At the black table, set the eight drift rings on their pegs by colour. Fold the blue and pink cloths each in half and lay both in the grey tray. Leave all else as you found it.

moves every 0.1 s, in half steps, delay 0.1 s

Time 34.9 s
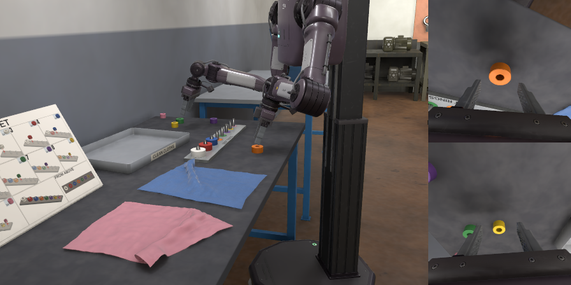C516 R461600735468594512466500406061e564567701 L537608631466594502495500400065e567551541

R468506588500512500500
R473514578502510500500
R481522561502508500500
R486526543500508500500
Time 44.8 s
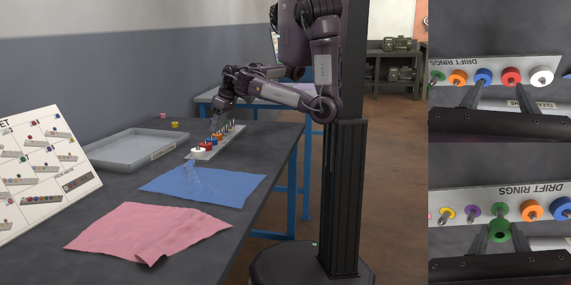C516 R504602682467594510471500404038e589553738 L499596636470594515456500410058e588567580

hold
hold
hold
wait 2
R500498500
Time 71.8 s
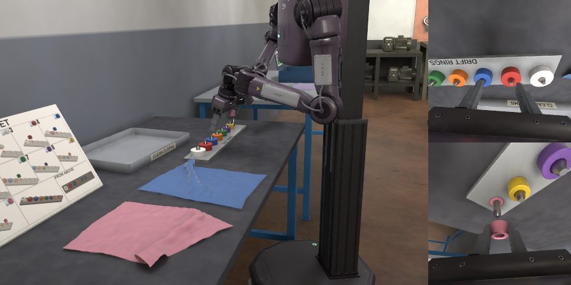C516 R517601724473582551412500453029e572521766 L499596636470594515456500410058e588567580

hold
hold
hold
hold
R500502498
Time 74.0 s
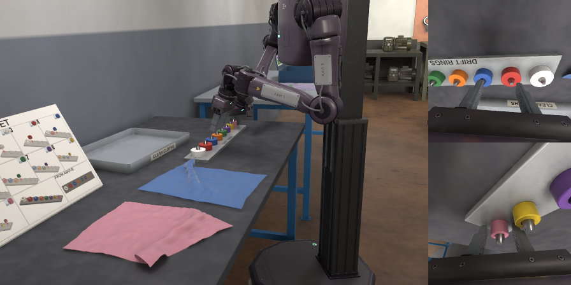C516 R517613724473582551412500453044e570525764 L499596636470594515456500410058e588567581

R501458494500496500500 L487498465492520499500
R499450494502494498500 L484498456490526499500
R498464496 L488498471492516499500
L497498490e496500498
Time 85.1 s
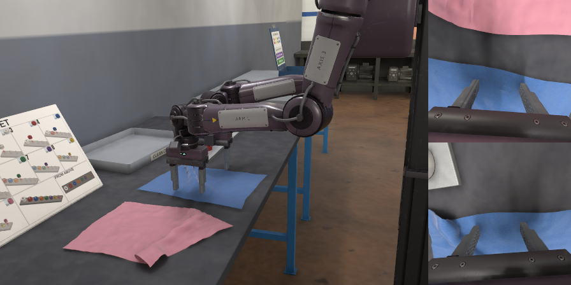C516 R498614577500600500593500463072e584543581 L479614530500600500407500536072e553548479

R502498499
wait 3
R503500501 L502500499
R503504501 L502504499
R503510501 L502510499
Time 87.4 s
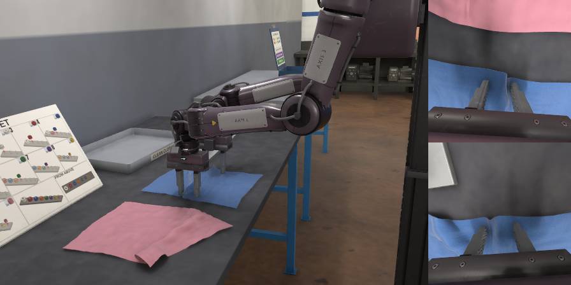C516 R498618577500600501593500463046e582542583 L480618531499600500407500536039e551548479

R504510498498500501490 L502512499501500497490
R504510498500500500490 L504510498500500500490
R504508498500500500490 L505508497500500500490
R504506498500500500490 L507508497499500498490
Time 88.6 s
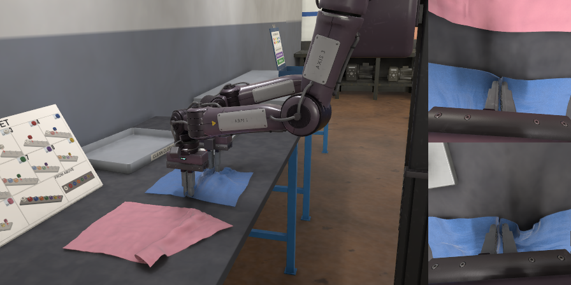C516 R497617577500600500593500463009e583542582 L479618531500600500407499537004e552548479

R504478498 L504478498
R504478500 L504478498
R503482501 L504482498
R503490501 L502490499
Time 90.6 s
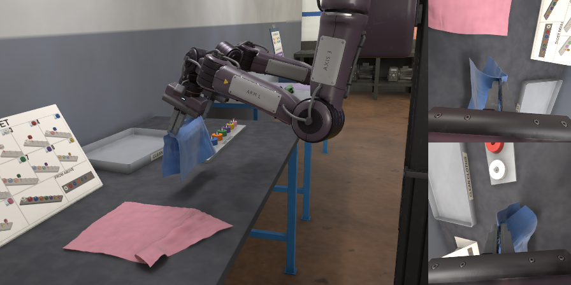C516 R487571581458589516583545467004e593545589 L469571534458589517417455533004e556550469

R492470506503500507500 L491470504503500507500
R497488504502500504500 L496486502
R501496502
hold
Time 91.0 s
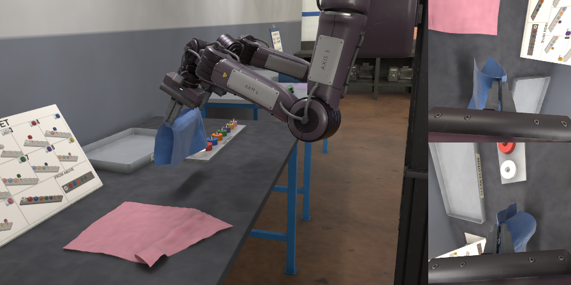C516 R485565582454587518581550469004e592544591 L467565535454587518419451532004e554549468

hold
hold
hold
hold
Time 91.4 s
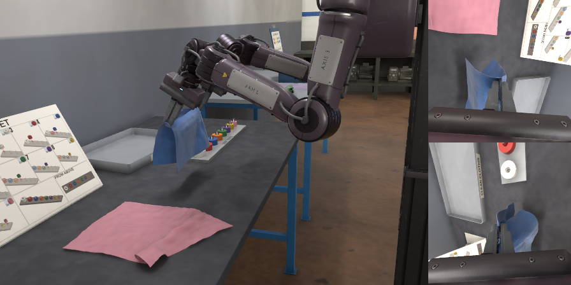C516 R485565582454587518581550469004e592544591 L467565535454587518419451532004e554549468

B503498500
B508494500
B516489499
B524484499
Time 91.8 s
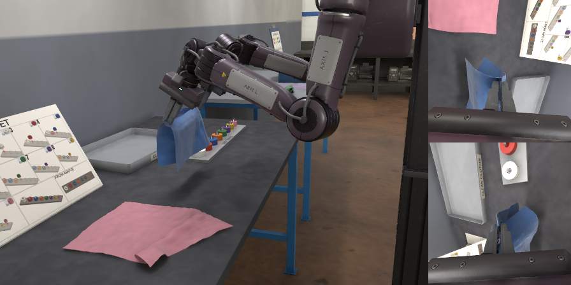C516 R484565584454587519581550469004e591544593 L465565536454587519419450532004e553549470

B531479499
B536475499
B540472499
B544470499
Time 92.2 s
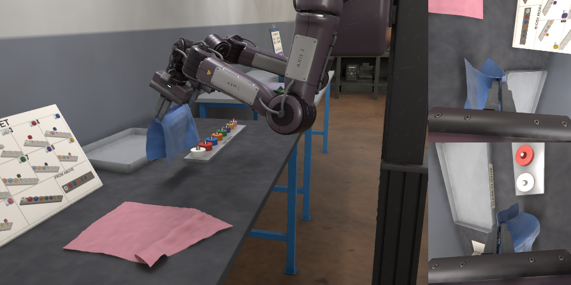C516 R474565600454587518581550468004e583544607 L456565553454587519419451532004e544549484

B547468499
B549467498
B549466498
B548467498
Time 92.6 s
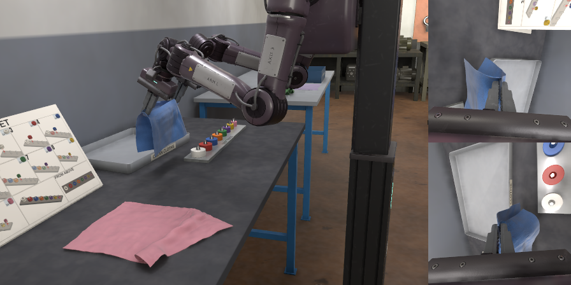C516 R462565623454587519581550468004e570544628 L443565575454587519419451532004e532549506

B546468499
B543470499
B539473499
B534477499
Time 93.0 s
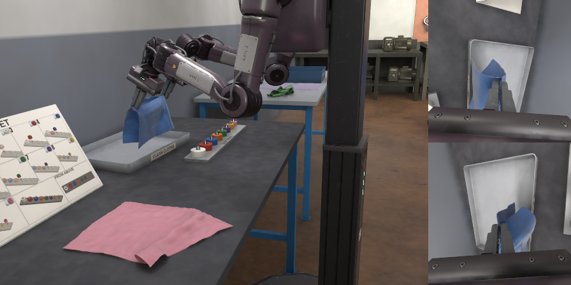C516 R449565645454587519580550467004e558544650 L430565598454587519419451533004e519549528

B528481499
B521486499
B514491499
B506496500
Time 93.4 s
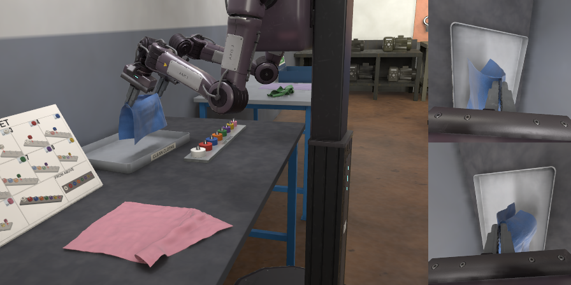C516 R442565658454587519580550467004e550544663 L423565610454587519420451533004e511549541

hold
hold
hold
hold
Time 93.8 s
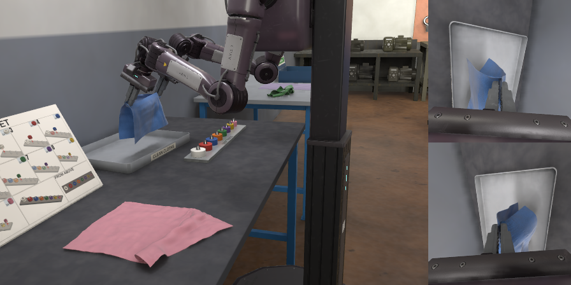C516 R443565657454587519580550467004e549545665 L423565610454587519420450533004e510549543

hold
hold
hold
hold
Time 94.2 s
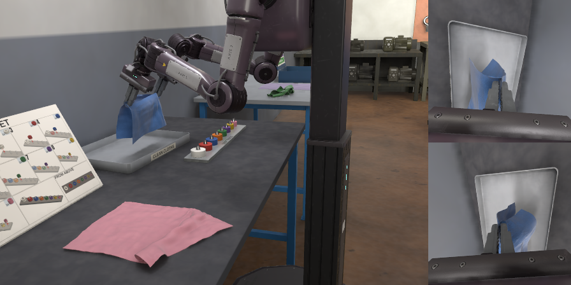C516 R442565658454587519580550467004e549544665 L423565611454587519420451533004e509549543

L503498496
L502498499
hold
hold
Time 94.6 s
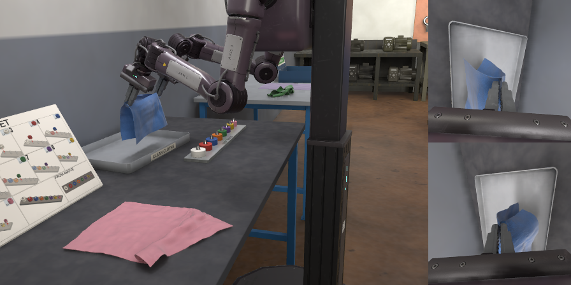C516 R442565658454587519580550467004e549544665 L423565610454587519420451533004e509549543

hold
hold
hold
R512504501 L511506499
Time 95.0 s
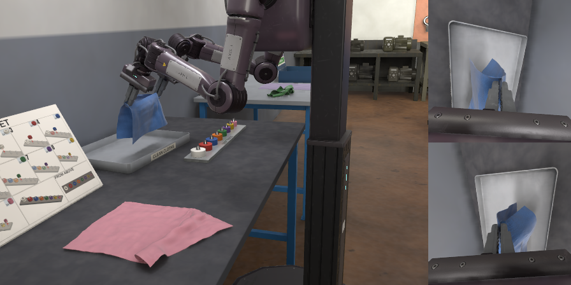C516 R442565658454587519580550467004e549544665 L423565611454587519420451533004e509549543

R524514499 L523514502
R545526500500502500500 L541524502500502500500
R562538503 L557536503
R573548504500504500500 L570548506499502503500
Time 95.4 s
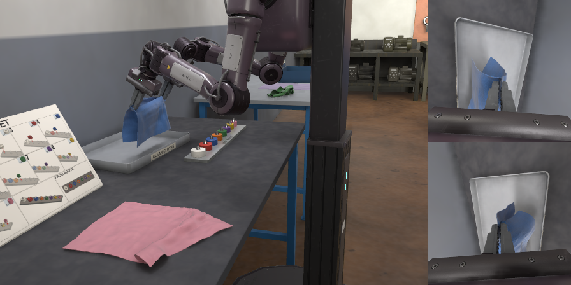C516 R449570658454587519580550467004e554546667 L429570611455587520420451534004e511549539

R574552506 L568552507499504503500
R550554511500502500500 L545554511499504498500
R517550516499502498500 L513550518
R478546524497502495500 L476546525498500496500
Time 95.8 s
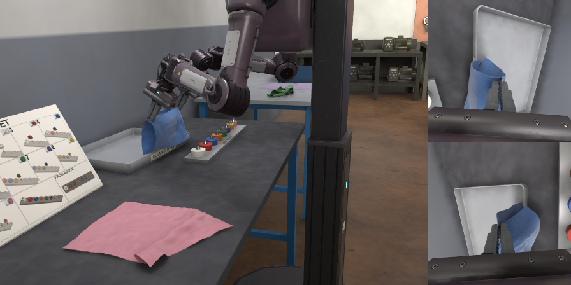C516 R461580659454587520579550465004e568544677 L441580613455587520421450536004e510546525

R450542529497500493500 L450544529497500493500
R437542531496500493500 L434542530498500492500
R436544529497500495500 L434542530498500492500
R442546526497500495500 L442546526497502493500
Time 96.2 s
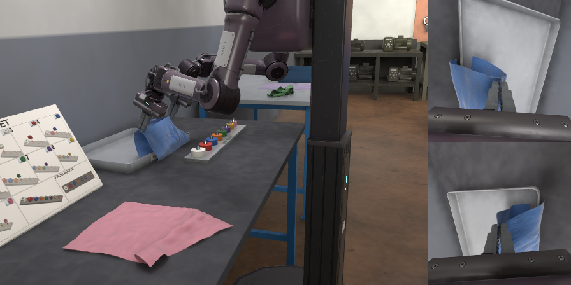C516 R450592666460590518582544463004e560543677 L429592620459590518418456536004e504547534

R445548524497500493500 L447550524497500493500
R451550522497500493500 L448550521497500495500
R452548521497500495500 L451548519498500496500
R454542520 L454542520498500496500
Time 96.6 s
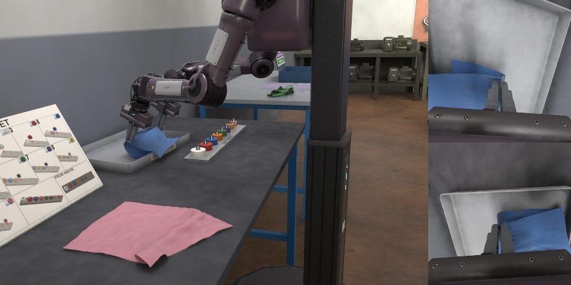C516 R438604672465592516584539462004e546540675 L417604626464592516416461538004e495544546

R458534518499500498500 L456534519
R463526516 L461524517
R469518513 L469518513
R480512510 L480512510
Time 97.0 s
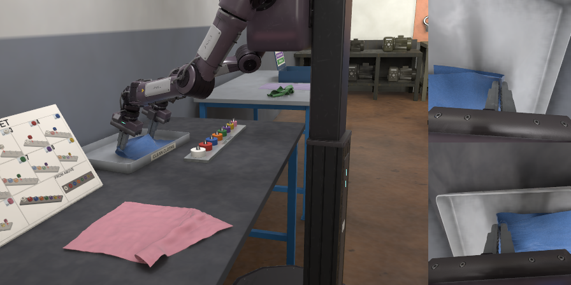C516 R428611676466593515585537462004e533534672 L407611630466593515415463538004e487539556

R489506505501500502520 L489506505500500500520
R496500502 L496502502
R499498503 L498498501
R500498500 L500498500
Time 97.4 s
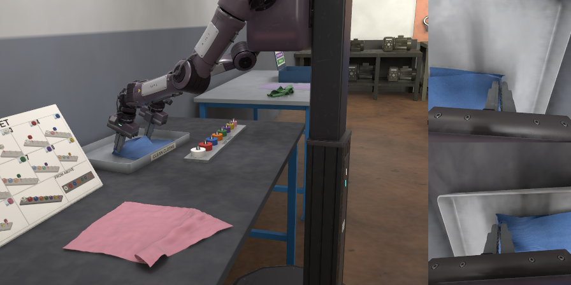C516 R425613677466593515584538462005e529531671 L404613631466593515415463538004e484536560

R500496500 L498496501
R498494501501500502500 L496494502501500502500
R493492504502500504500 L493492504502500504500
R486484507503500505500 L487484504504500507500
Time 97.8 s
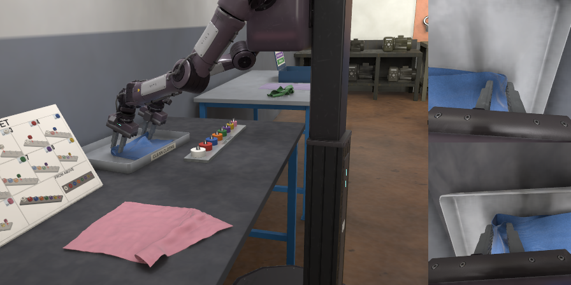C516 R424613678465592516584539462024e528531671 L403613632465592516416462538024e484536561

R482476509504500509500 L481476507504500509500
R486460507504500509500 L485460505504500509500
R495448503503500505540 L493446504504500507540
R513442489501500502540 L514444491501500502540
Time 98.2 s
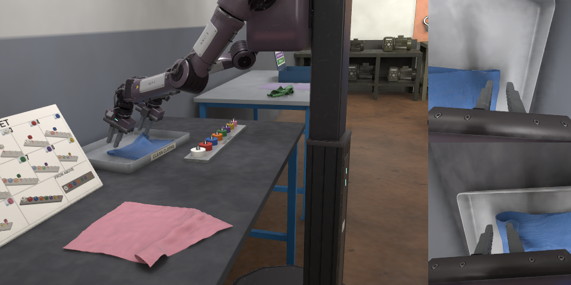C516 R420606680460590518582544463024e528530672 L399606633460590518418456537024e483536560

R533446477498500496540 L532446475498500496540
R555460462496500493540 L551460458496500491540
R568476452495500489535 L563476447495500489540e547530473
R577488443493502486500 L573488440494502487540
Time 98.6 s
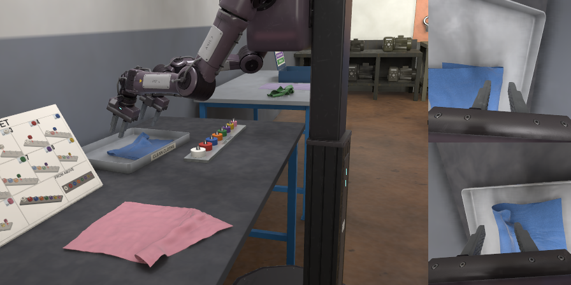C516 R429596673463591517583541463059e536535675 L407596627463591517417459537038e488540553

R580492441493502486500 L578494437493502486527
R584494439493500486500 L579496435492500484500
R581494438493500486500 L578496436492500484500
R573496444493502486500 L572494443493500486500
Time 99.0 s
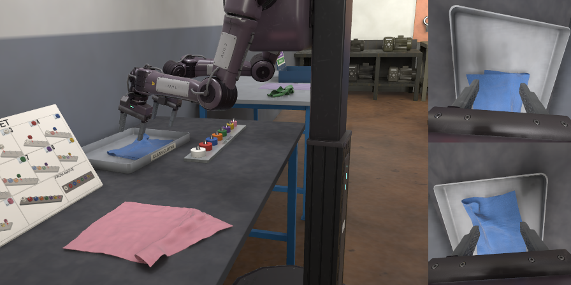C516 R446594661472595512587530460073e546543668 L424594613473595512413470540072e503547546

R564496453496502487500 L563496451495500489500
R546498467497500490500 L543498466496502491500
R526498481497500495500 L526500481
R512500492 L514500491498500496500
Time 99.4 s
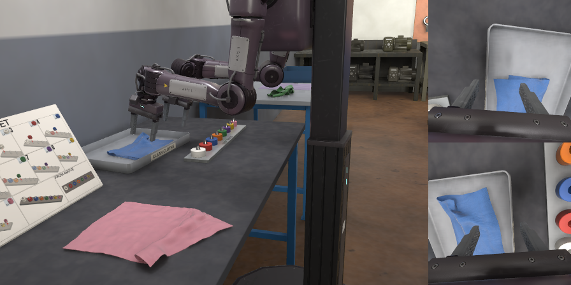C516 R458593652480597510588523459073e554547657 L435593604479597510412477541072e516550546

hold
R504500498
hold
hold
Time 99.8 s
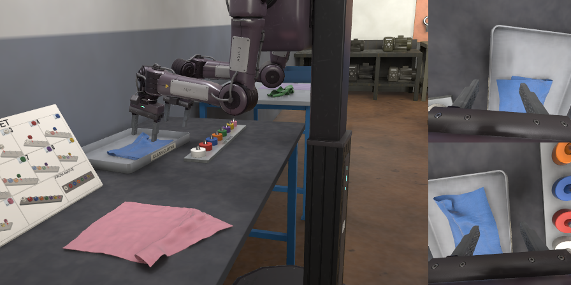C516 R459593651481598509588521458073e554548655 L436593603481598509411479542072e518550547

hold
R502498499
R501498497
hold
hold
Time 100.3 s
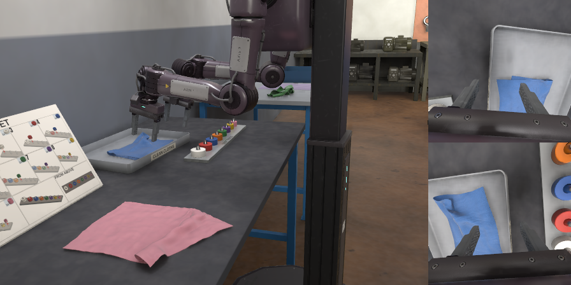C516 R459593651481598509588521458073e554548655 L436593602481598509411479542072e518550547

hold
L502502504500500500460
L501506506500500500460
L500514513500500500460
L498520519
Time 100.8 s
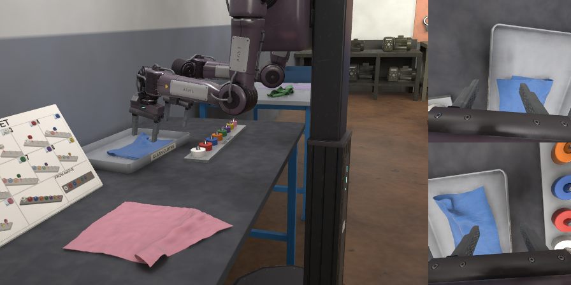C516 R459593651481598509588521458073e554548655 L436594603481598509411479541072e517550547

L498526523501498502460
L497528526501498502460
L497530526500500500468
L497530526500500500500
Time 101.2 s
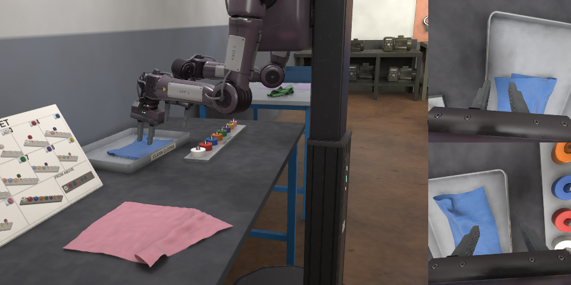C516 R459593651481598509588521458073e554548655 L435600608481598509411479541032e512550545

L497530526
L499530525
L499530521
L500530513
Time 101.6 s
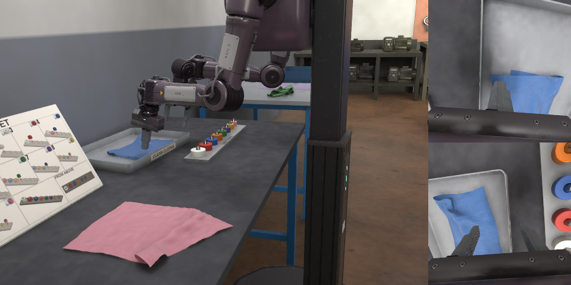C516 R459593651481598509588521458073e554548655 L434607614481598508411479541000e506548545

L500528509
L502526504
L501522502
L500516500
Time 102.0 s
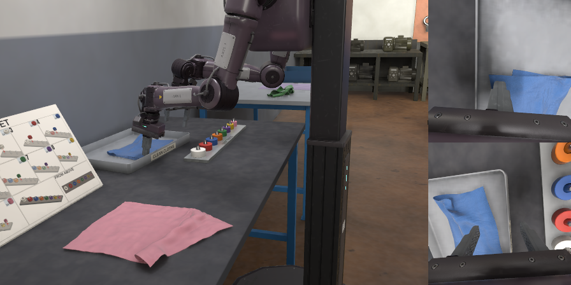C516 R459593651481598509588521458073e554548655 L434614616481598508411479541000e503548546

L496508500
L490504503500498500500
L484504503
L480504505
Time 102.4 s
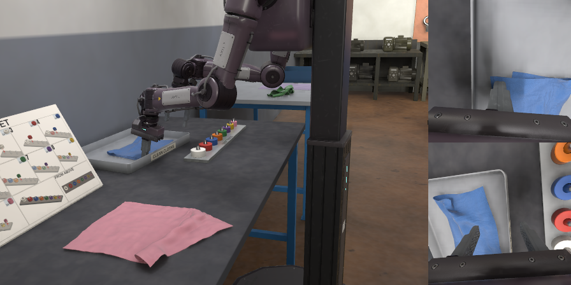C516 R459593651481598509588521458073e554548655 L432616617481598509411479540000e502547547

L480504505
L482500504
L487490502
L494476501
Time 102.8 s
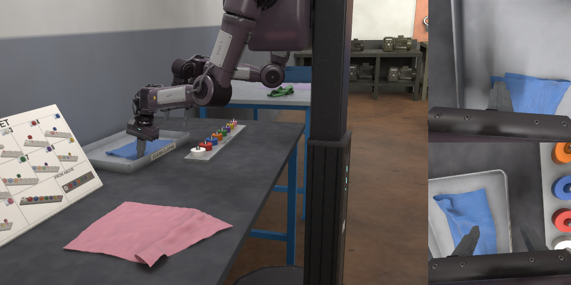C516 R459593651481598509588521458073e554548655 L428616618481598508411479540000e498546549

L503458496
L512448488500500500540
L517448476500502500540
L522452467500502500540
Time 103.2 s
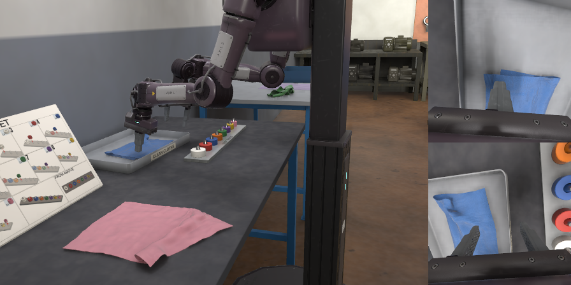C516 R459593651481598509588521458073e554548655 L428608617481598509411479540000e501546549

L525456461500500500540
L528458457500500500540
L526464458500502500540
L523470464500502500534
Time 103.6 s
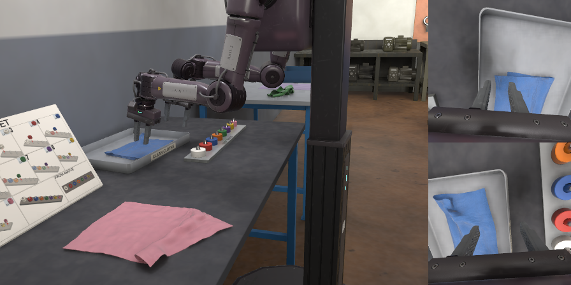C516 R459593651481598509588521458073e554548655 L433598609481598509411479541038e510549547

L517478476
L510486484
hold
hold
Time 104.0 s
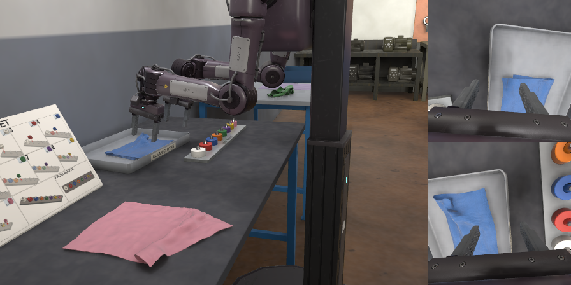C516 R459593651481598509588521458073e554548655 L436593603481598510412479541072e517550547

hold
hold
hold
B498503500
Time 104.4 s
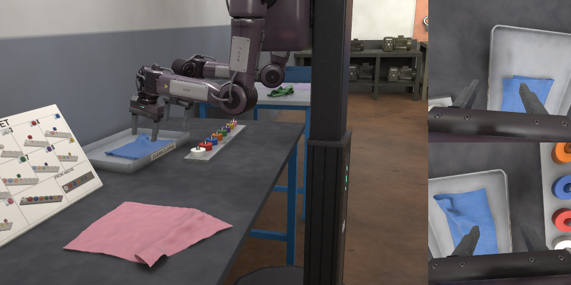C516 R459593651481598509588521458073e554548655 L436593603481598509411479541072e517550547

B495509501
B491516502
L503498492500500500500 B487523503
B484529504
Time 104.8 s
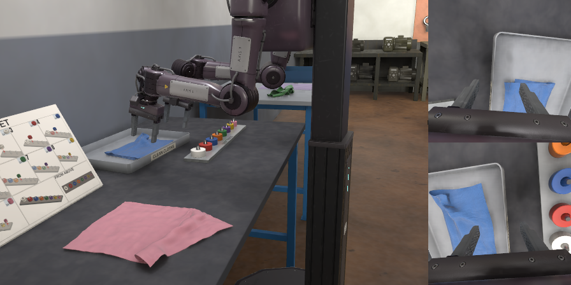C516 R459593646481598509589521459073e555548651 L437593597481598509411479541072e518550543

B481534504
B478539504
B475544505
B473547506
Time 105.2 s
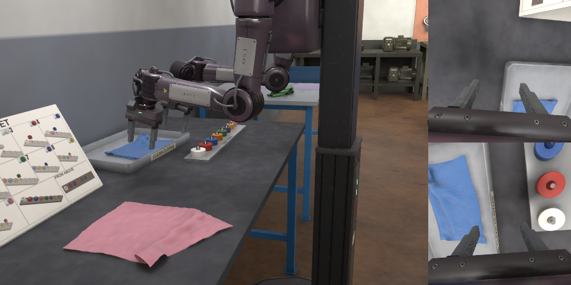C516 R460593628481598509589521460073e555548634 L438593579481598509411479540072e520550525

B471551507
B469554507
B468557507
B467559507
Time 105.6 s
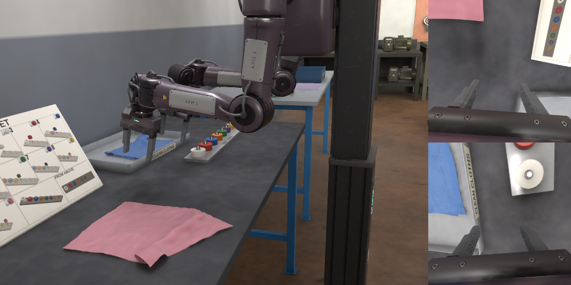C516 R461593596480598508590521462073e556548607 L441593547481598508410479538072e523550498

B466561507
B465560507
B466560507
B467559508
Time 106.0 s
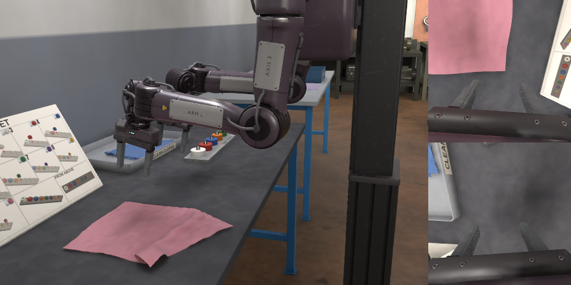C516 R464593562480598508591521464073e558548576 L444593512481598508409479536072e528550466

B467557507
B468555507
B471552506
B473549506
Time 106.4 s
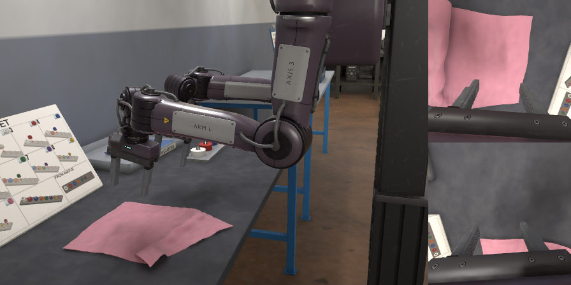C516 R467593531480598508592521466073e561548546 L448593480480598507408479534072e533550436

B475544505
L501498504 B477539505
B480534504
B484529504
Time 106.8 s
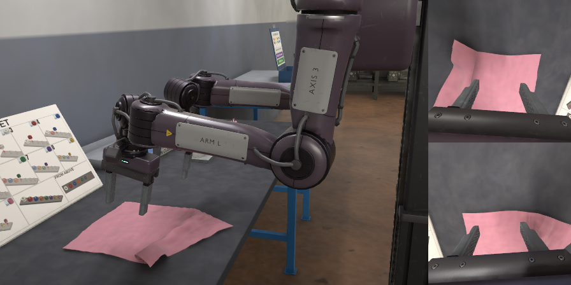C516 R469593507480598507592521467073e564548523 L452593457480598507408479533072e537550412

B487524503
B490517502
B494511501
hold
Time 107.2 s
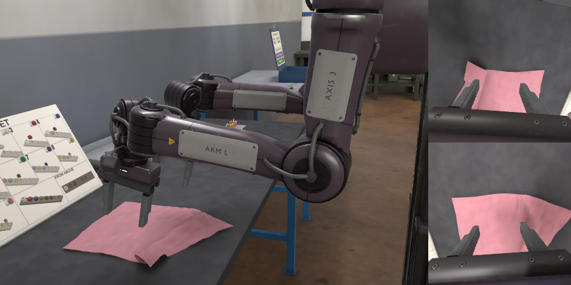C516 R471593495480598507592521468073e565548511 L454593445480598507408479532072e540550399

hold
hold
hold
hold
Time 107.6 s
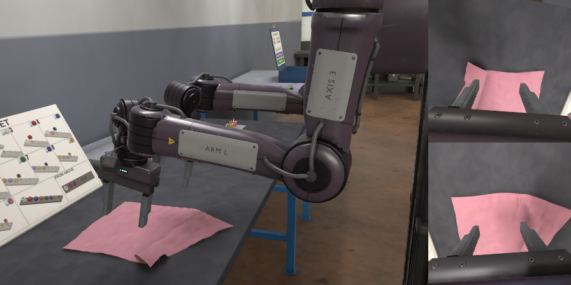C516 R471593496480598507592521468073e565548510 L453593445480598507408479532072e540550398

hold
hold
hold
hold
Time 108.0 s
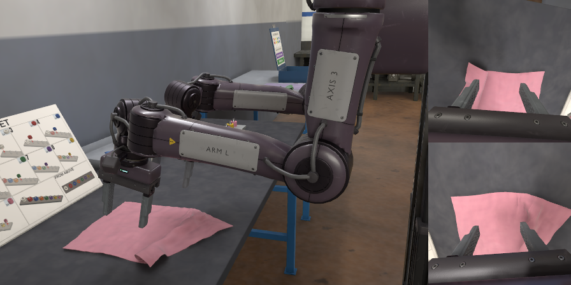C516 R471593495480598507592521468073e565548510 L454593444480598507408479532072e540550398

L506502500499500498460
R503498503 L509508497499500496460
R505498507 L517518494498500494460
R505500509 L523528492497500491500
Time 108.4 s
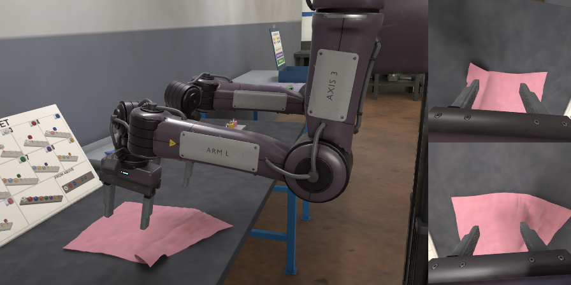C516 R471593495480598507592521468073e565548510 L455595444482598506407481532072e540550398

R506500511 L529534492496502489500
R505498513 L533538490495502487460
R505498513 L532540488495500487460
R507498512 L530540489495500487468
